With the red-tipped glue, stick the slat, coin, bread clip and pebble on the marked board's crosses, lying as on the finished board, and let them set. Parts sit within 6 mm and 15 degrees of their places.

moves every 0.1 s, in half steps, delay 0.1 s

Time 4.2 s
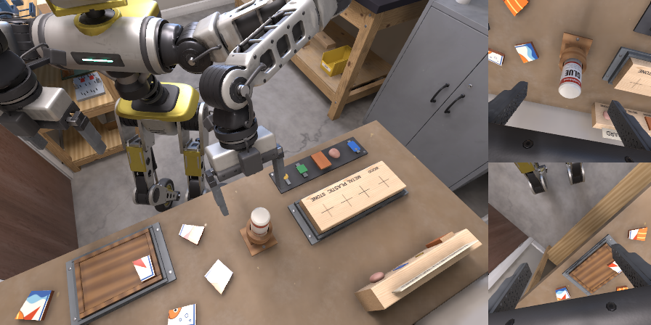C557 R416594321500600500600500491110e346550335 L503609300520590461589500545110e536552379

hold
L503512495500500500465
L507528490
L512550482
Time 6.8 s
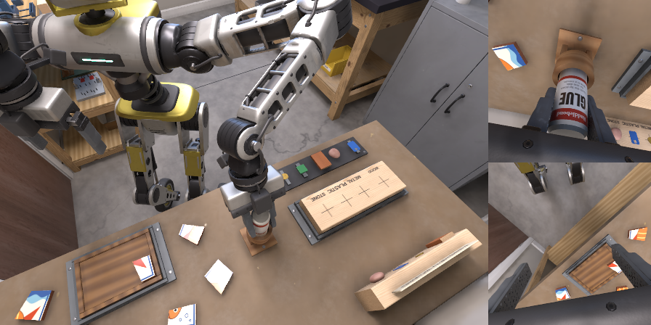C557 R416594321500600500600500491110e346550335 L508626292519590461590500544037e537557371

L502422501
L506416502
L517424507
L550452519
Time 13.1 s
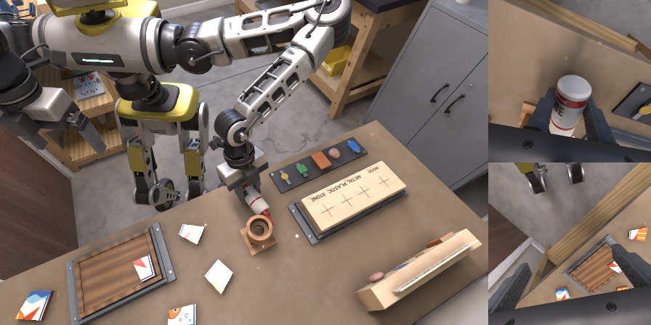C557 R416594321500600500600500491110e346550335 L504642321516596477582500558037e539557383

L524446514498488513500
L521456505498482518500
L520464499499478523500
L518466495496478527500
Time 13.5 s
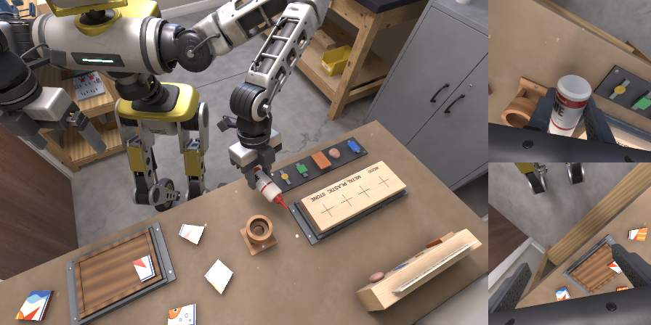C557 R416594321500600500600500491110e346550335 L509631323507597477574510566037e535550396

L518466495495478525500
L518466495495476525500
L518466495496476527500
L518466495496478527500
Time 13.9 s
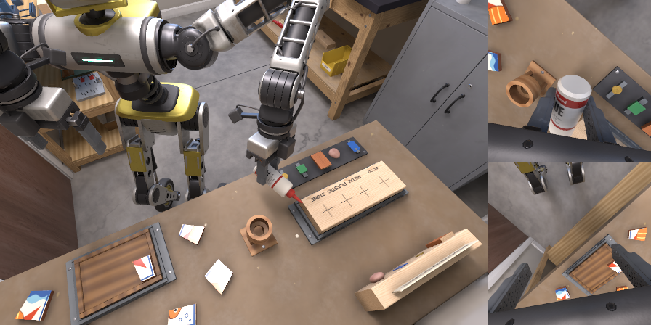C557 R416594321500600500600500491110e346550335 L513623322491596474557526578037e534551404

L519466493498478525500
L519466493498476525500
L519468496496476527500
L524470497495476525500
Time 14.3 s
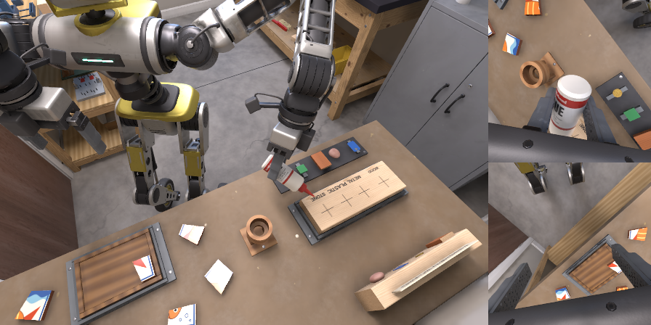C557 R416594321500600500600500491110e346550335 L517616321477592469536537585037e534553409

L528474497496476524500
L534482499498476525500
L542490502496478527500
L547494503495478525500
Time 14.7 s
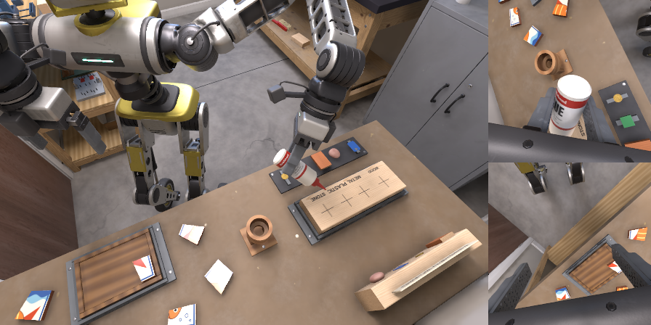C557 R416594321500600500600500491110e346550335 L524611320466586461512545589037e534557413

L548494504496476524500
L550494505498476525500
L550496505496476527500
L549496502495476525500e509538511
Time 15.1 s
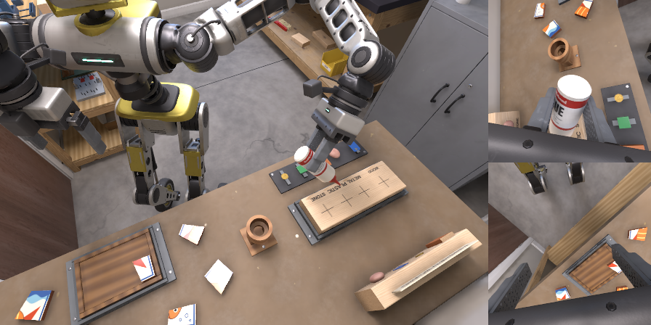C557 R416594321500600500600500491110e346550335 L535610321457576452486547587037e535561416

L551494503496478524500e512544508
L551494503498478525500e510544507
L548494504496476527500e509542504
L549494502496476527500e507540504
